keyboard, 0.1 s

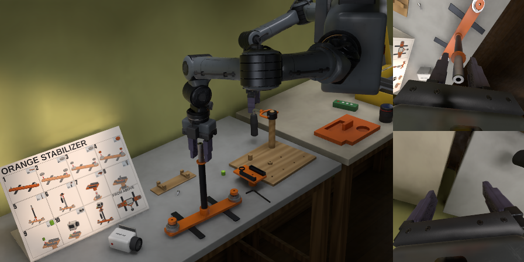R 190 945 2053, 0 100 0, -30 0 -96, 94. L -35 810 1413, 0 100 0, 84 0 -54, 41. Base. Camera 1049, -3 46 89, 100 6 0

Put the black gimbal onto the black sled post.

L> d1 r18 w2
